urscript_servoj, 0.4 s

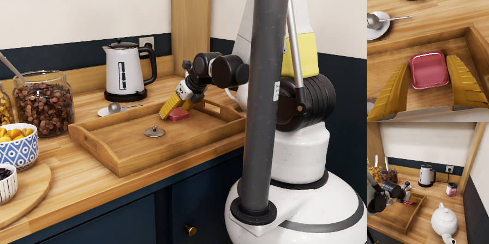R joints 5 17 162 5 49 -7, 517 -30 23, 66 0 -75, 0 -100 0, 79. Torso joints 93. Camera -359 641 421, 72 -59 -37, -63 -77 -1
servoj([0.0933, 0.3035, 2.8340, 0.0810, 0.8537, -0.1232])
rq_move(74)
set_torso([0.093])

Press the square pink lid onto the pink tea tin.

servoj([0.1107, 0.1377, 2.6220, 0.0959, 0.8557, -0.1460])
rq_move(96)
